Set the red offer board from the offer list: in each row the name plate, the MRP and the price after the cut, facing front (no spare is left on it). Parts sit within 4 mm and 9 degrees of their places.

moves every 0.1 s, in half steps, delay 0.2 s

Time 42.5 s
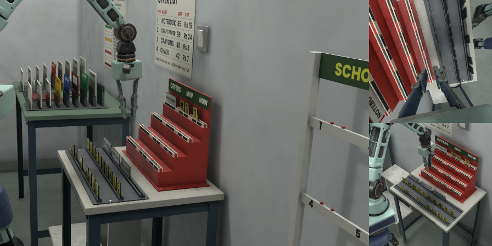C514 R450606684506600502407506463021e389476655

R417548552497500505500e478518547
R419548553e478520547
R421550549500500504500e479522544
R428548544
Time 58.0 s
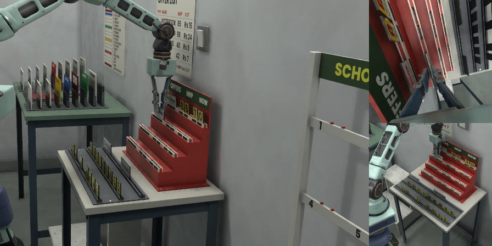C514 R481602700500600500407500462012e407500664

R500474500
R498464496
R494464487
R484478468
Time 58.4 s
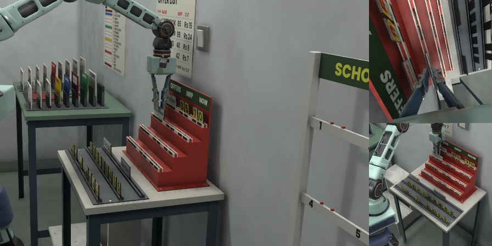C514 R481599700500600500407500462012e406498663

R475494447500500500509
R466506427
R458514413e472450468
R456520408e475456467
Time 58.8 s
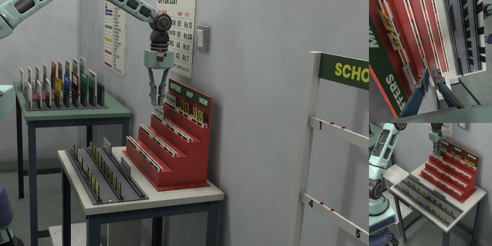C514 R477595692501600500407501462019e402488657

R456524408e481462466
R456526408
R456528408
R457530411
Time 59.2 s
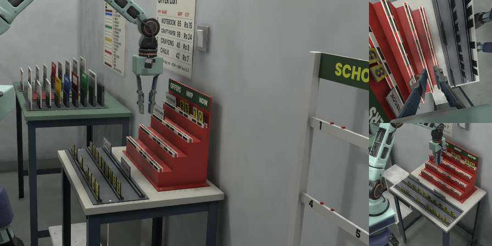C514 R468600671501600500407501462021e398479649

R456532408
R456532408
R457532411
R457534411e504492470
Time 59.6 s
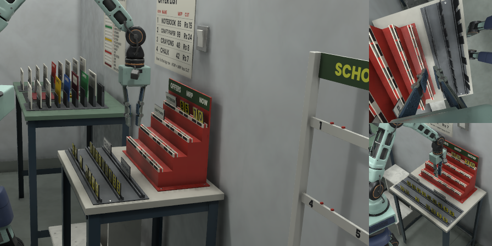C514 R459607651501600500407501462021e397475640

R459534412
R459536412
R459538412
R458540413
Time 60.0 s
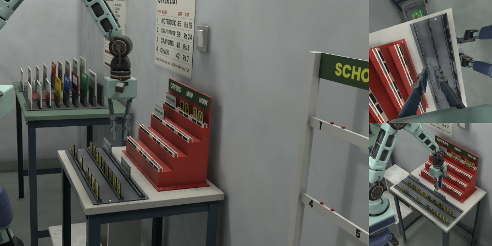C514 R450614631501600500407501462021e399473632

R458542416
R463542423
R468540435
R479532456
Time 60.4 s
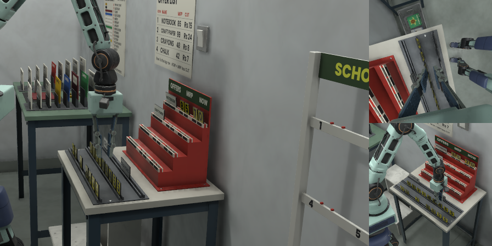C514 R442623612501600500407501462021e404475619

R489522475
R495514488498500499500
hold
R500502500
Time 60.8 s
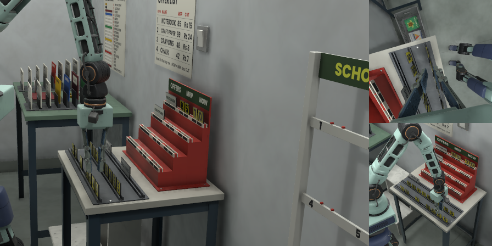C514 R438630603501600500407501462021e407478613

hold
hold
hold
R500508500
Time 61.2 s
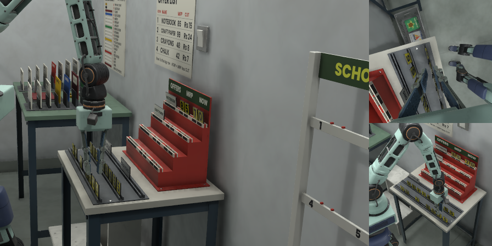C514 R438630603501600499407501462021e407478613

R500520500499500502500
R500530500
R502534501
R499528502
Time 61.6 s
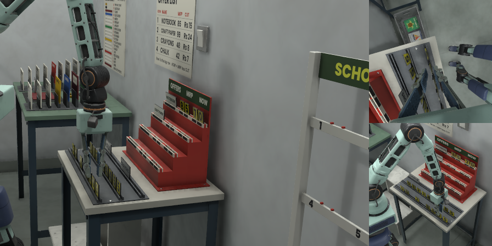C514 R438634603500600499407500462021e411481613

R499518502
hold
hold
R500500500500500500479
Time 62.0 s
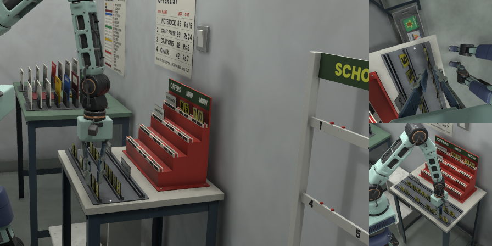C514 R438639603500600499407500462021e414485612

hold
hold
hold
hold
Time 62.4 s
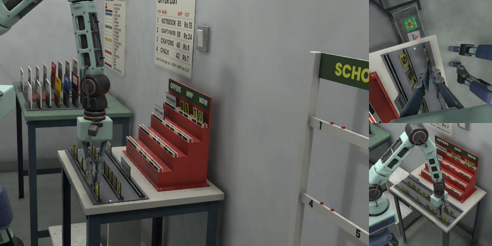C514 R438639603500600499407500462003e414485612

hold
R500498500
R500488500
R502476501
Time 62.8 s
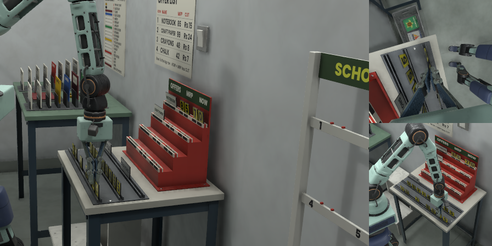C514 R438639603500600499407500462003e413485612

R507466511
R517458523e475474536
R532452541e472476553
R545450558e473480558
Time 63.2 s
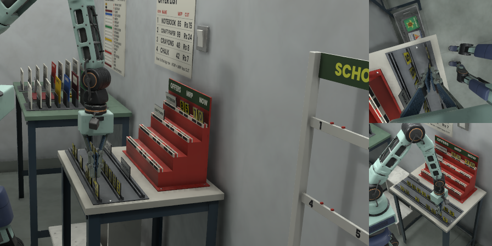C514 R440631606500600499407500462003e409480616

R552450567e478486559
R556450571e480490555
R558454575
R557456577
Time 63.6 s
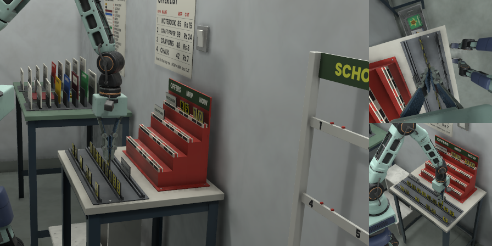C514 R450620620500600499407500462003e403476629

R557458577
R558460575
R560462576
R560462576
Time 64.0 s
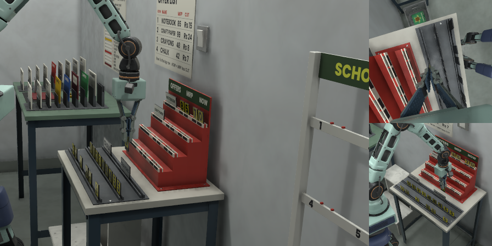C514 R462610637500600499407499462003e401477637

R562464577
R563466575e514528536
R564468576
R564470576
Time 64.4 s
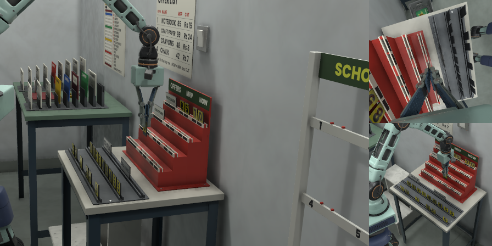C514 R475602654500600499407499462003e404482645

R561478570
R554484559
R542492543
R527500525
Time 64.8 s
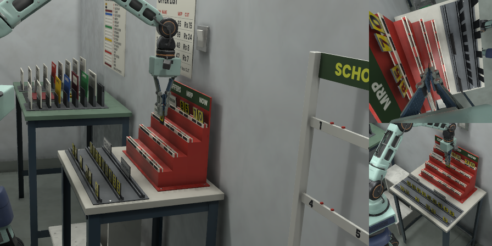C514 R488597670500600498407499462003e410492651

R515504511
R507502504
hold
hold
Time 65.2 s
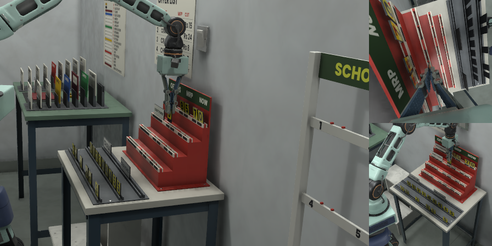C514 R492597674500600499407500462003e412496652

R500500500
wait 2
R500508500
R502514501501500498500
R502518501
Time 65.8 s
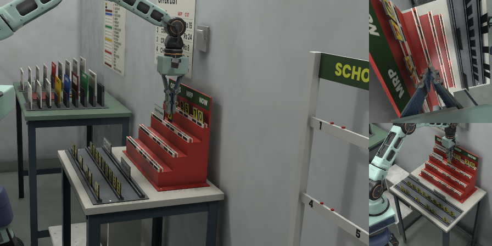C514 R492597674500600499407500462003e413496652

R500518500
R500516500
R500512500500500500510
R500506500500500500506
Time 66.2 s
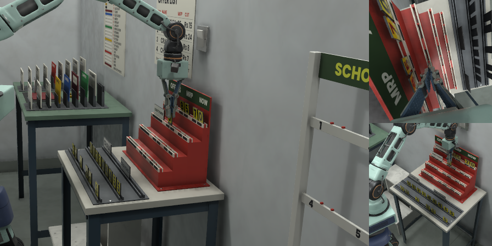C514 R492601674501600500407501462003e413497652

hold
hold
hold
R500488500
R498474499
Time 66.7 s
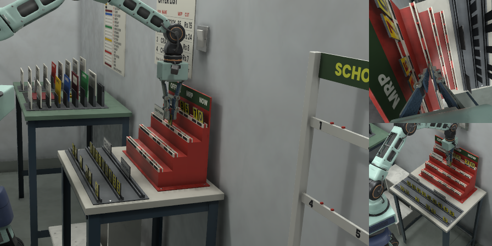C514 R492602674501600500407501462012e413498652

R496464495
R493464489
R481478468
R467494449500500500509e476462486
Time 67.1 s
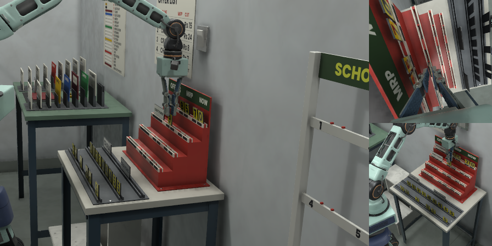C514 R491596673501600500407501462012e411494651

R455510430
R449518420
R447524412
R444528412
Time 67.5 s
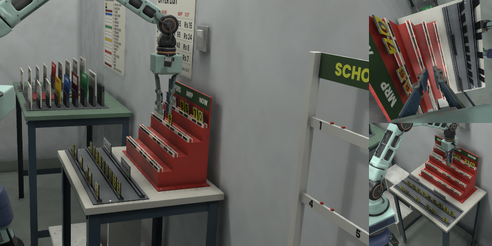C514 R484596661501600500407501462021e406484645

R445532415
R445534415
R447534416
R445536415e496488470
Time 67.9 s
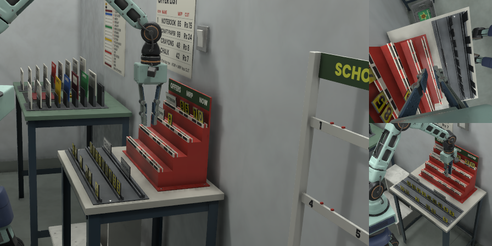C514 R473603641502600500407501462021e402478637

R447536416
R447538416
R448540414499500502500
R448542417
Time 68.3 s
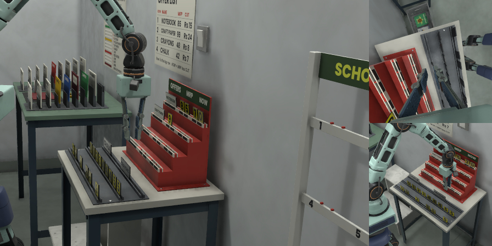C514 R461611622501600500407501462021e402475628

R447544419
R448546422
R456544428
R462542439
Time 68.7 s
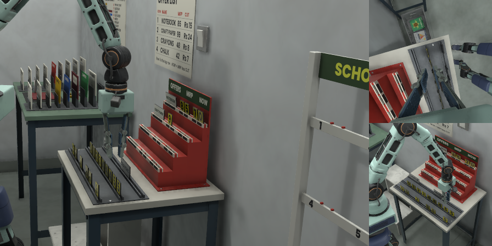C514 R450621604501600500407501462021e405477617

R473534459
R483526477
R496516491
R499508497
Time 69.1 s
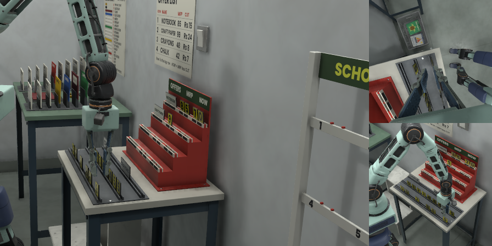C514 R443629592501600500407501462021e409480608

hold
hold
R498508499
R498518499
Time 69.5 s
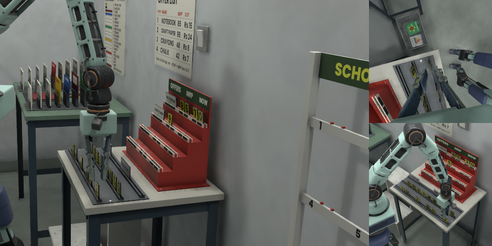C514 R443631591501600499407500462021e409481607

R500530500
R500534500
R500528500
R500516500
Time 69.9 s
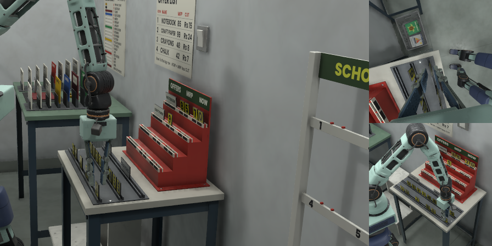C514 R443636591501600499407500462021e413485606

R500506500
hold
hold
R500500500500500500479
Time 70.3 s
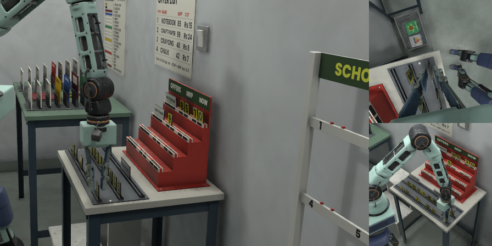C514 R443639591501600499407500462021e414486605

hold
hold
hold
hold
hold
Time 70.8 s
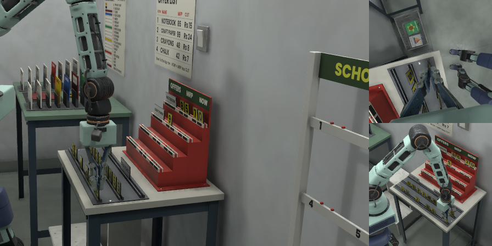C514 R443639591501600499407500462003e414486605

R500498500
R500488500e495492516
R501476503e489484524
R507464511e482476527
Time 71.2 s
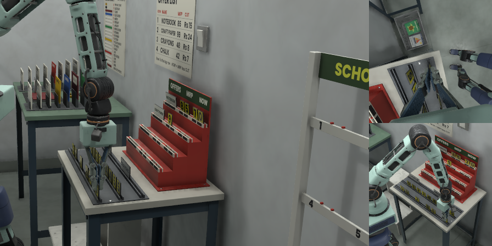C514 R443638591501600499407500462003e414486606

R517458523e480474535
R533452542e478476550
R544450560e479480560
R551450571e482484563
